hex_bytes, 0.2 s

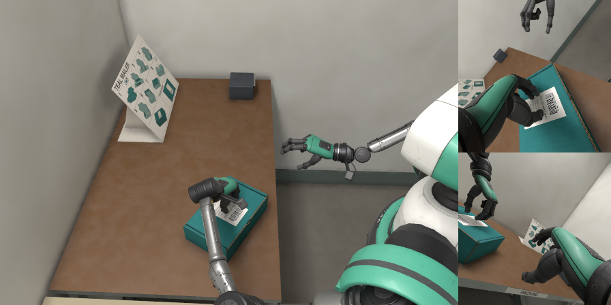R 197 886 854, -69 70 19, -67 -72 21, 73, tips 15 3 124, 24 90 125, 7 91 125, -10 40 66, -22 39 59. L -17 921 691, 2 100 4, -43 5 -90, 31, tips 15 -24 124, 24 -70 126, 6 -70 126, -10 -40 66, -22 -40 60. Base. Camera 1028, -1 71 71, 100 2 0

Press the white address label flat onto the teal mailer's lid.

8008008008008008003D9800800800800800800800800800800800800800800800855814856800800800AD8800800800800800800800800800800800800800800800800800800
